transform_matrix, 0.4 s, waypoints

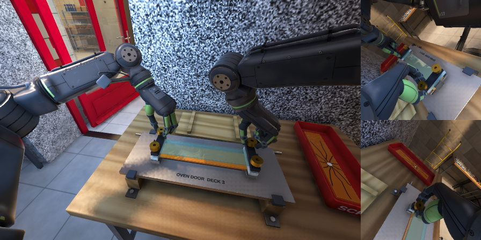R 440 -129 131, 0 1 -100, -3 -100 -1, 19, tips 14 30 124, 23 64 126, 6 63 125, -10 42 56, -22 42 51. L 441 141 131, -1 1 -100, 34 94 1, 19, tips 14 -30 124, 24 -63 125, 6 -64 125, -10 -43 56, -22 -42 51. Base. Camera 107 17 429, 79 15 -59, 18 -98 0
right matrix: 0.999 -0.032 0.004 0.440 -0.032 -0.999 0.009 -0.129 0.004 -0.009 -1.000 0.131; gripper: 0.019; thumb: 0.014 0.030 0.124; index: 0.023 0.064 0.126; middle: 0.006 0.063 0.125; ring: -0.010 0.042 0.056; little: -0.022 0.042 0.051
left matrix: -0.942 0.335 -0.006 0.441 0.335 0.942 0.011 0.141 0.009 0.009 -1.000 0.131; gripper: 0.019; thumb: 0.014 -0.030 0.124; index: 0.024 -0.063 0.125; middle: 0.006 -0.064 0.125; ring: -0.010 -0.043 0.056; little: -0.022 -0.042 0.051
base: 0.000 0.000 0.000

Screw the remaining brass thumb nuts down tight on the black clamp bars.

right matrix: 0.984 -0.179 0.004 0.441 -0.179 -0.984 0.012 -0.127 0.001 -0.013 -1.000 0.132; gripper: 0.003; thumb: 0.021 0.059 0.113; index: 0.021 0.048 0.121; middle: 0.006 0.051 0.120; ring: -0.011 0.043 0.056; little: -0.021 0.042 0.052
left matrix: -0.882 0.471 -0.005 0.440 0.471 0.882 0.012 0.141 0.010 0.008 -1.000 0.132; gripper: 0.004; thumb: 0.017 -0.048 0.118; index: 0.022 -0.053 0.122; middle: 0.005 -0.053 0.121
